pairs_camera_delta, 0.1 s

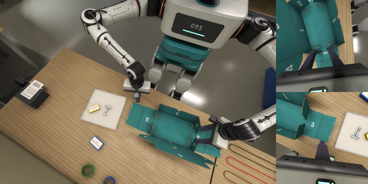R 0 47 766, 3 53 85, -99 -12 12, 0. L 330 230 694, -20 38 90, 44 -79 43, 56. Base. Camera 809, 3 -42 -91

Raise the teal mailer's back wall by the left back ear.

R: position x=-38 y=+12 z=+32 rotation rx=+4.7 ry=+3.4 rz=+11.3 grip=+1 | L: position x=+1 y=+6 z=+17 rotation rx=+1.8 ry=+0.9 rz=-0.1 grip=+2
